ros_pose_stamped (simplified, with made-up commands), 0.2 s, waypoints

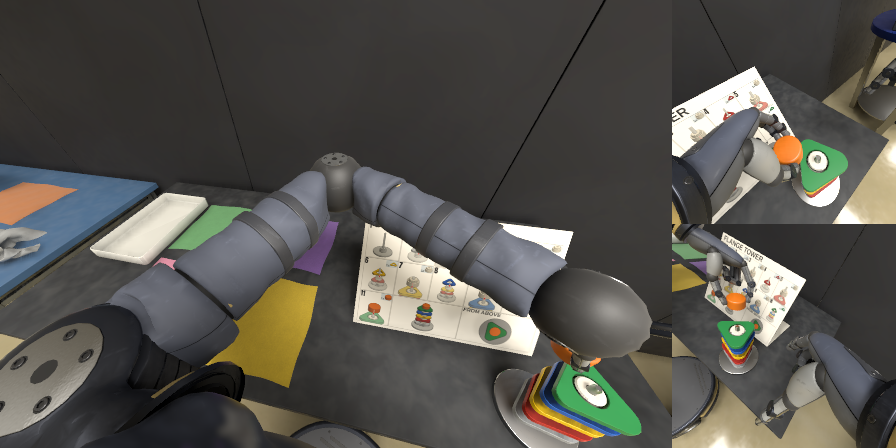R 398 -433 242, -20 28 -94, 80 59 0, 72, tips 15 -12 123, 16 106 124, 6 43 74, -10 40 66, -22 39 60. L 413 -204 225, -3 -44 -90, -100 7 0, 41, tips 16 -18 124, 23 -74 125, 6 -73 125, -10 -43 56, -22 -42 51. Base. Head 30 42. Camera 123 41 583, 64 37 -67, 50 -87 0
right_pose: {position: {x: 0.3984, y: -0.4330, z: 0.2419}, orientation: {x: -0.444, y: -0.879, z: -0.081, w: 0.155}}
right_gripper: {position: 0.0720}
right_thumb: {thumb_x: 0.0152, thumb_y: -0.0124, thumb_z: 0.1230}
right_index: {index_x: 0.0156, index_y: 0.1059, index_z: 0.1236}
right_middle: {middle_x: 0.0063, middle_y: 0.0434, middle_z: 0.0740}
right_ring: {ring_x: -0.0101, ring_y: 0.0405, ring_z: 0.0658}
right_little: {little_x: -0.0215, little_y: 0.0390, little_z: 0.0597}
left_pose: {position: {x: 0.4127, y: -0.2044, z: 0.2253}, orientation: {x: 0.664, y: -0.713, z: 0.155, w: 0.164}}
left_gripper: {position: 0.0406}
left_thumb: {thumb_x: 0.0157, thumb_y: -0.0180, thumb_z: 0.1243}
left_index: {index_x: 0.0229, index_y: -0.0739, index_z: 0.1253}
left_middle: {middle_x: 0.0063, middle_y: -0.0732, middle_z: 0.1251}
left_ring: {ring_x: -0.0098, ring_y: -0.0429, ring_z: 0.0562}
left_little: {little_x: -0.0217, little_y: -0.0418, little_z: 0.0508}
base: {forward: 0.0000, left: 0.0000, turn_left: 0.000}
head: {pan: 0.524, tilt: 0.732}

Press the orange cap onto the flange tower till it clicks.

right_pose: {position: {x: 0.3983, y: -0.4330, z: 0.2422}, orientation: {x: -0.444, y: -0.879, z: -0.081, w: 0.155}}
right_gripper: {position: 0.0722}
right_thumb: {thumb_x: 0.0150, thumb_y: -0.0123, thumb_z: 0.1230}
right_index: {index_x: 0.0152, index_y: 0.1065, index_z: 0.1236}
right_middle: {middle_x: 0.0063, middle_y: 0.0437, middle_z: 0.0733}
right_ring: {ring_x: -0.0102, ring_y: 0.0405, ring_z: 0.0659}
right_little: {little_x: -0.0209, little_y: 0.0393, little_z: 0.0582}
left_pose: {position: {x: 0.3988, y: -0.2208, z: 0.2161}, orientation: {x: 0.654, y: -0.722, z: 0.152, w: 0.166}}
left_gripper: {position: 0.0264}
left_thumb: {thumb_x: 0.0166, thumb_y: -0.0409, thumb_z: 0.1193}
left_index: {index_x: 0.0217, index_y: -0.0623, index_z: 0.1231}
left_middle: {middle_x: 0.0068, middle_y: -0.0613, middle_z: 0.1212}
left_ring: {ring_x: -0.0099, ring_y: -0.0432, ring_z: 0.0561}
left_little: {little_x: -0.0213, little_y: -0.0418, little_z: 0.0507}
base: {forward: 0.0001, left: 0.0000, turn_left: 0.000}
head: {pan: 0.517, tilt: 0.731}
